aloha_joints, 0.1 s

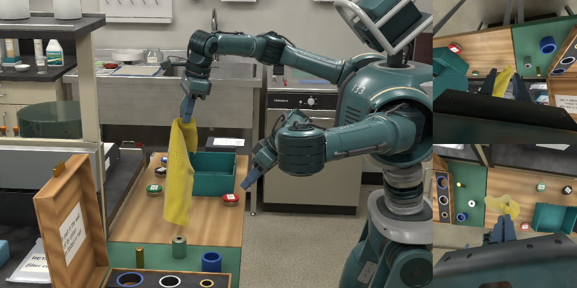R joints 107 8 -90 66 93 -91 37, 564 -10 326, 24 0 -97, 35 -93 8, 2. L joints 95 47 -101 141 52 -76 79, 384 103 194, 54 -19 -82, 37 93 3, 35. Torso joints 473. Base. Camera 339 1445 760, 9 -94 -33, -100 -10 1
[1.658, 0.813, -1.763, 2.469, 0.902, -1.321, 1.384, 0.32, 1.868, 0.146, -1.577, 1.157, 1.625, -1.592, 0.643, 0.02, 0.473, 0.000, 0.000, 0.000]

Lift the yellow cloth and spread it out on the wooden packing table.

[1.568, 0.658, -1.826, 2.453, 0.656, -1.468, 1.658, 0.32, 1.821, 0.089, -1.592, 1.038, 1.626, -1.575, 0.773, 0.00, 0.475, 0.000, 0.000, 0.000]
